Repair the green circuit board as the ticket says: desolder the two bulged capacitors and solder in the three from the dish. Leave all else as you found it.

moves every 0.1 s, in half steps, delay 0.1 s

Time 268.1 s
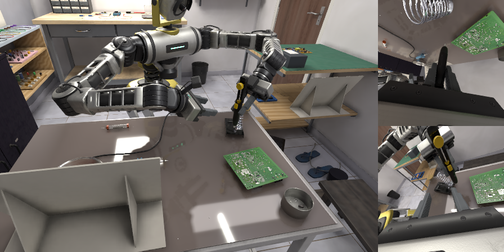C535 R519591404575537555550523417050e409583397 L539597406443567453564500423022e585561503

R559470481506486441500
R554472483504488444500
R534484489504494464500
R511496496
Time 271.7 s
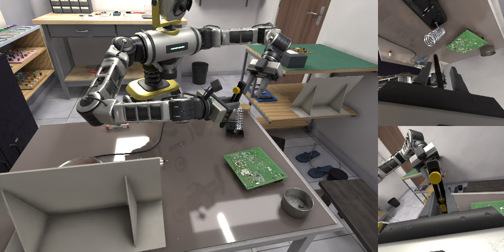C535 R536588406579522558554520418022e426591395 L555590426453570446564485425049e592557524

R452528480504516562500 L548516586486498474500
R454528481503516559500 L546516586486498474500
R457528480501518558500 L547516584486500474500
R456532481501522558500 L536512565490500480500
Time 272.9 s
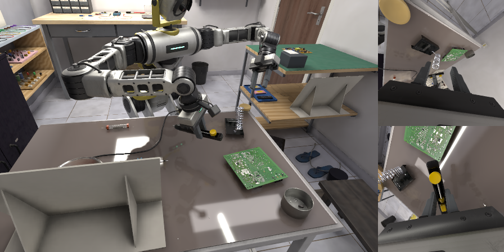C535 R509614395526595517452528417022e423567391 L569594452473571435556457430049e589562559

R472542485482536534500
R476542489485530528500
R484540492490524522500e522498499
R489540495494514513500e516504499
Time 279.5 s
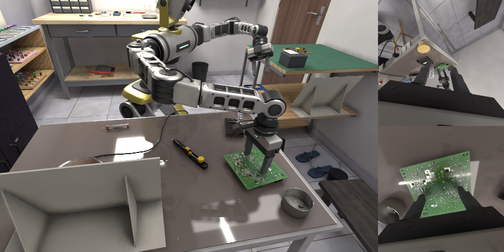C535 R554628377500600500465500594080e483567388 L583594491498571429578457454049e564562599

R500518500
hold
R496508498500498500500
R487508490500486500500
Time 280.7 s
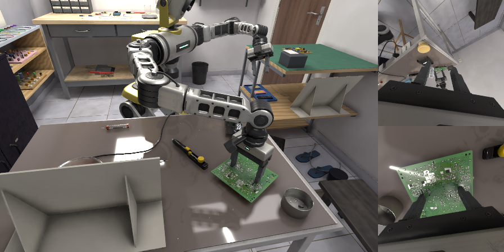C535 R543630368500600500430500571080e474568385 L583594491498571429578457454049e564562599

R469510472499468502500
R469510472499468502500
R467510471500470500500
R467510471500470500500
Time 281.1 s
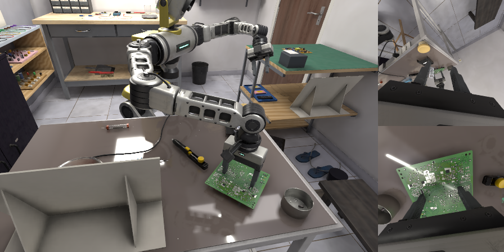C535 R537630362500600500415500553080e469569383 L583594491498571429578457454049e564562599

R470510475499470502500
R479510484499482502500
R488506492500494500500
R495488497
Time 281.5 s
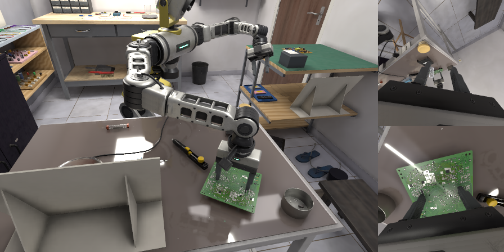C535 R533630358500600500408500538080e465569383 L583594491498571429578456454049e564562599

R496468498
R500452500
R500448500
R500450500
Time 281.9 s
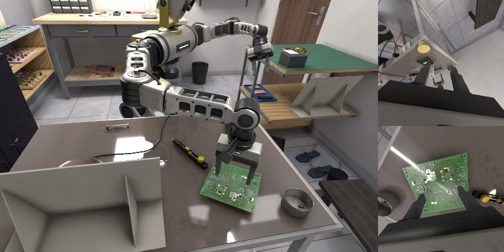C535 R532623358500600500408500538080e464566382 L583594491498571429578457454049e564562599

R500454500
R500472500
hold
hold
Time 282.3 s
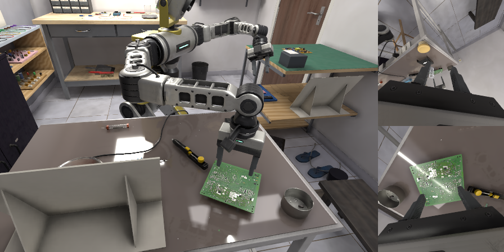C535 R532615358500600500408500538080e464563382 L583594491498571429578457454049e564562599

R500474500 L506502501499514479500
R502446501 L514504504497530459500
R502436505500496500500 L517506506497536454500
R499442515499490502500e503470504 L518506504498534453500
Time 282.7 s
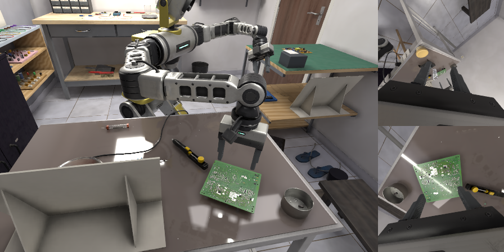C535 R532607358500600500407500538080e465561383 L585595492501570428560442445049e564562600

R497454539499478502500 L516504503498534453500
R499462564500464500500 L515504505498534453500
R498470579500452500500 L516506503498534453500
R498476590500446500500 L516506503498534453500
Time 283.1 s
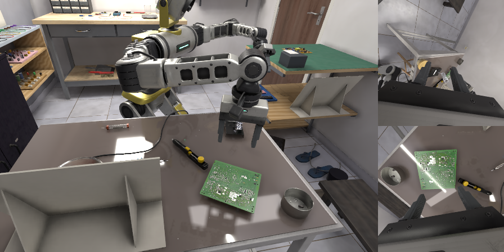C535 R532597369500600500402500517080e463556383 L589596493507566426520426436049e562564602

R498478594502444501500 L516504503501534452500
R498476594502444501486 L515504505501532452500
R498476594502444501500 L515506505501532452500
R498476594500444500486 L515506505501532450500
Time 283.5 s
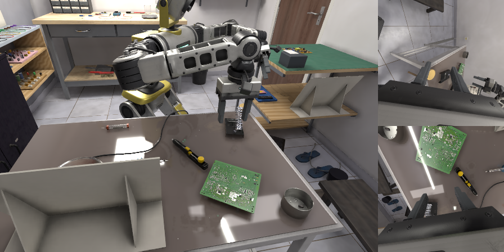C535 R532592389500600500403500475066e462555383 L592597493511563423475426437049e561566603

R498478594500444500500 L516504503504530449500
R500476595502446501486 L516504503504530449500
R501476593502446501500 L515506505503530451500
R499478588502448501500e532478513 L515504505503528451500
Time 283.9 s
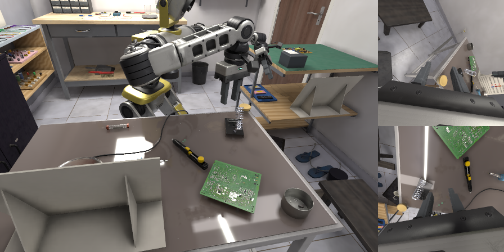C535 R532587410500600499422500437037e467552384 L596598494516559421436445446049e560567604

R497488554502468501500 L516504503506528450500
L516504503507528448500
L516504503507528448500
R501500498500500500500 L515504505507526448500
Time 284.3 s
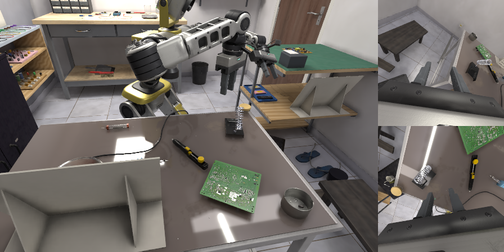C535 R532585420500600500436500423037e471549386 L600599495521554419410478462049e559568605

L515506505509526449500
L515506505509526449500
R500500500 L516504503509524447500
L516504503509522447500e498498504
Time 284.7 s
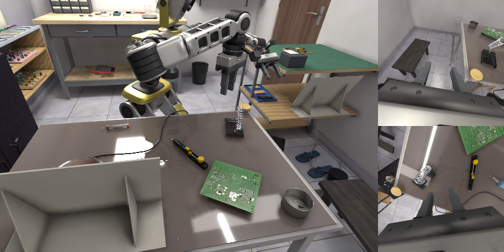C535 R532584420500600500437500423037e471549386 L603600496525550417403517481049e558569606

L515504505511524448500e500496500
L515504505511524448500
L515506505511522448500
L515504505512520446500
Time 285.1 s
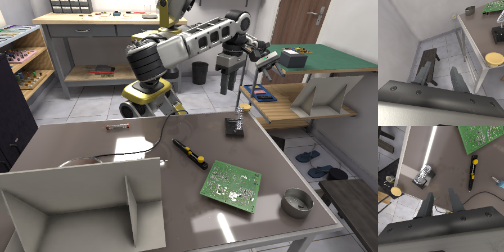C535 R532584420500600500437500423037e471549386 L606601497529545416417555500049e557569607

L515504505514520447500
L516504503514520447500
L516504503514518447500
L515504505514518447500
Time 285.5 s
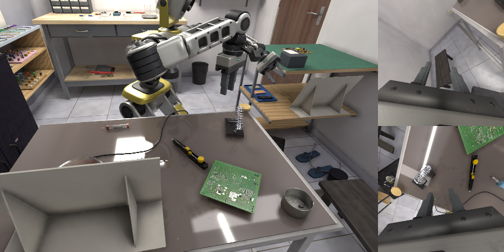C535 R532584420500600500437500423037e471549386 L610602497534540415447583518049e557569607

L515504505515518445500
L515504505515518450500
L508502502510512469500
L502502501
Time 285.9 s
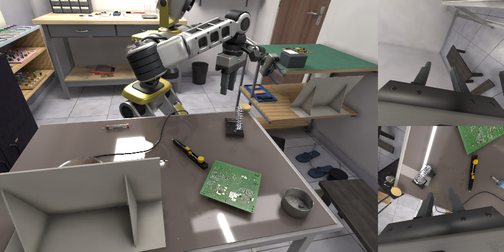C535 R532584420500600500437500423037e471549386 L613603498537535414485594531049e557570607

L500500500
hold
B500500499
B500500495
B500500486
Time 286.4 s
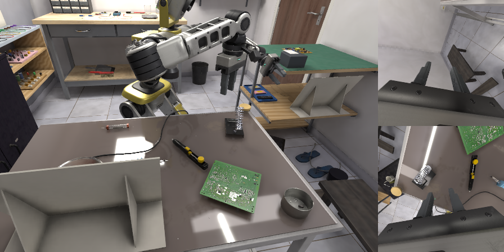C535 R531584420500600500436500423037e471549386 L613603498537535414486594532049e557571607

B500500476
B500500466
L499500497 B500500457
R498500499 B500500449
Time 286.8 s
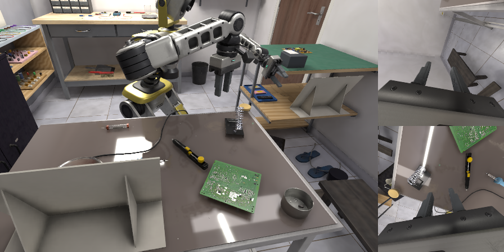C535 R525584416500600500431499427037e463549386 L612603488531535411489594533049e564571601

B500500442
B500500435
B500500430
L501500498 B500500426
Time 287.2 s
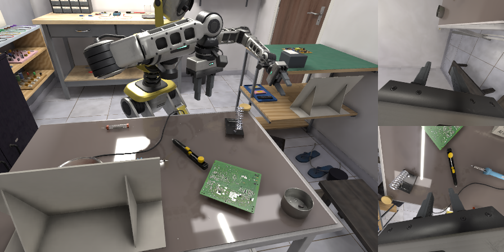C535 R507584407500600500420500441037e441549389 L606603463515535407495594534049e578571582

R498500499500502500500 B500500424
B500500422
R500500500 B500500421
B500500422
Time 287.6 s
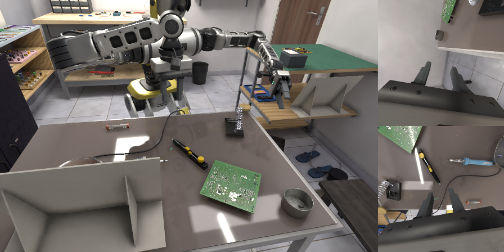C535 R482584400500600500408500462037e413549399 L591603432493535406503594535049e592571554

B500500425
B500500429
B500500434
B500500440
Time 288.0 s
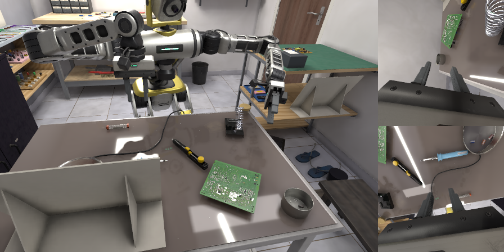C535 R456584400500600500401500484037e388549415 L569603405471535411511594533049e599571524

B500500446
B500500454
L501500503 B500500463
R503500499 B500500473
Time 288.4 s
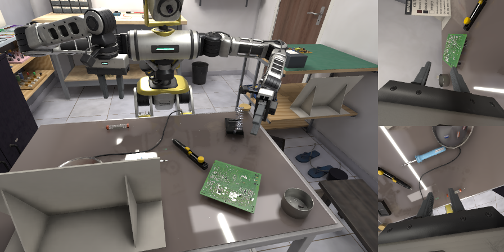C535 R438584404500600500400500501037e373549429 L550603390457535417516594531049e599571502

B500500482
R503500499500498500500 L502500501 B500500492
hold
L502500501
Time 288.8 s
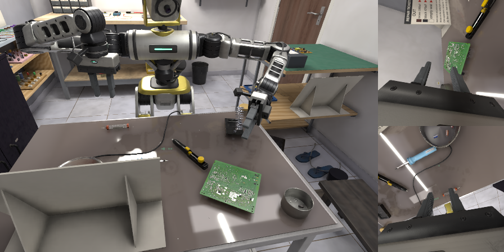C535 R431585406500600500400500507037e369549435 L543603385452535420518594530049e598571494

hold
hold
L503520479
L503538460
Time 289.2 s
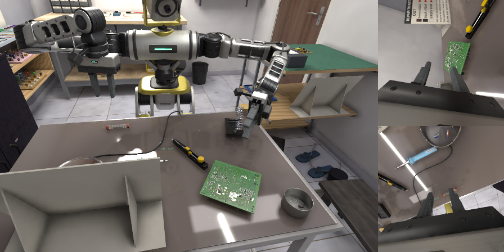C535 R432584406500600500400500506037e369549435 L543603386452535420518594530049e598571495

L502546453
L505542456
L504526473
L502508492
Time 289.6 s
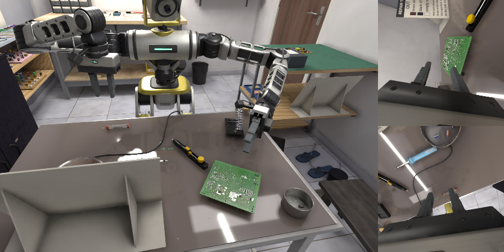C535 R432584406500600500400500506037e369549435 L544612376452535420518594530049e596577486

hold
L502500501
hold
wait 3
L497534496
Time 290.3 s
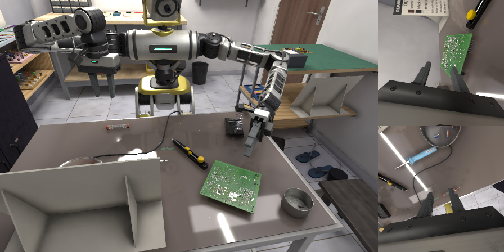C535 R432584406500600500400500506037e369549435 L544613375452535420518594530049e596578485

L494566493
L496568494499500502500
L499548497
L493526488
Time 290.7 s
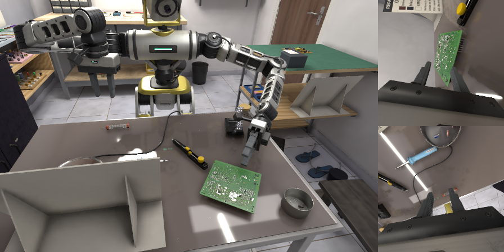C535 R432584406500600500400500506037e369549435 L543623374451534419517594529049e594586484

L485508475
L483500470
L484498473500500500489
L491494482
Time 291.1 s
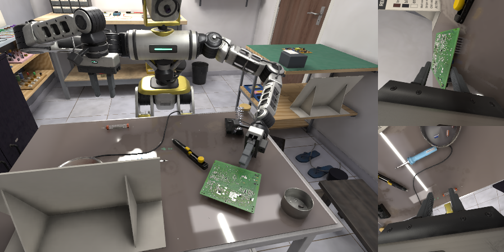C535 R432584406500600500400500506037e369549435 L541627370451534419517594529049e591589479

L495488491500500500488
L499484497
L499484497500500500487
L499484497
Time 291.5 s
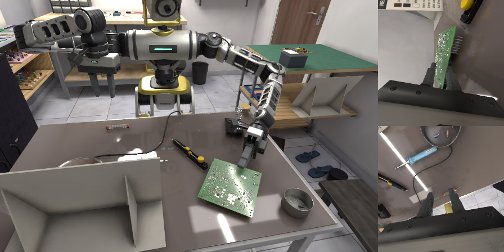C535 R432584406500600500400500506037e369549435 L539625367451534419517594529026e591587477

L497486496500500500487
L497484496
L498490499
hold
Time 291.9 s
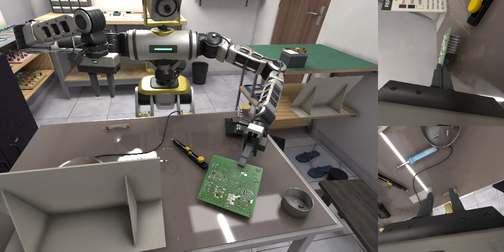C535 R432584406500600500400500506037e369549435 L539621366451533419517594529001e591585476

L501496498
hold
hold
hold
R496496456500500500494e513484495 L500476500
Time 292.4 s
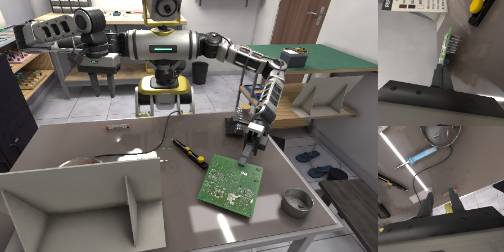C535 R432584406500600500400500506037e369549435 L539620366451534419517594529001e591583475

R495490412500498500488e529480485 L500452500e508454497
R494488395e542488476 L500442500
R491490396500498500495e548494472 L499444502
R491490396 L497448501501500503500
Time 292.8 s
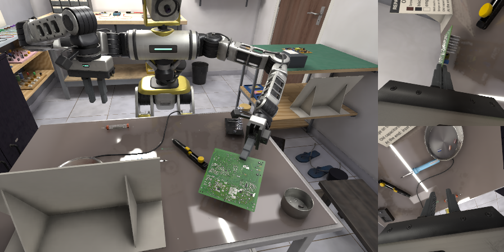C535 R431583390500600500400500505025e375547432 L539612366452534419517594529001e593576475

R492490399498496499497 L493452501503500508500
R494500413 L488460501508500515500
R496512434 L486466502513500519500
R497528463 L479472501515500525500
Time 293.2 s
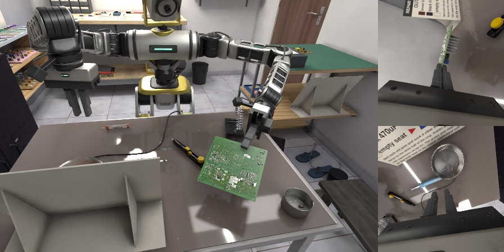C535 R429581369500600501400500503017e388546425 L538602366450534421512594533001e593570475

R500538487 L475478502519500531500
R499528497 L471486504524500538500
L469488505529498542500
L467492504530498545500
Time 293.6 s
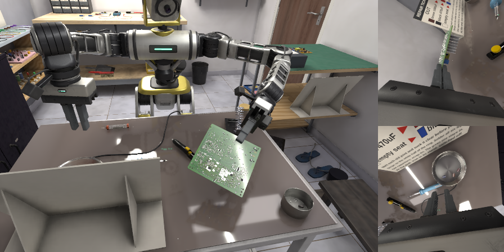C535 R428588364500600500400500503017e390549423 L532598367442534426491587548001e593570474

L465494504532498546500
L465498504534500545500
L465494504533500542500
L467494504535498543500
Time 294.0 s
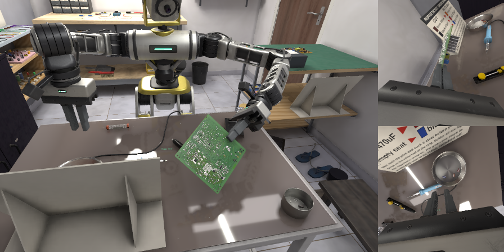C535 R428588364500600500400500503017e390549423 L525596368431531434464564568001e591573470

L467494504538500542500
L464494505539502540500e490496480
L464494505539502538500e490494480
L467494504540502537500e489500481
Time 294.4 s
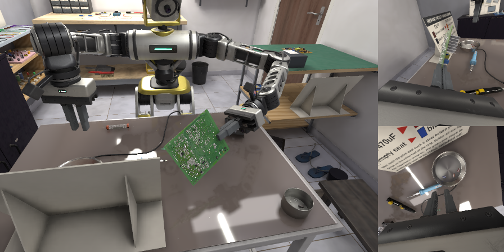C535 R428587364500600500400500503017e390549423 L518596369423527442450533580001e589574466

L467494504541502535500e487506481
L466494506543504536500e487502481
L466496506544504534500e487502481
L467494504545504532500
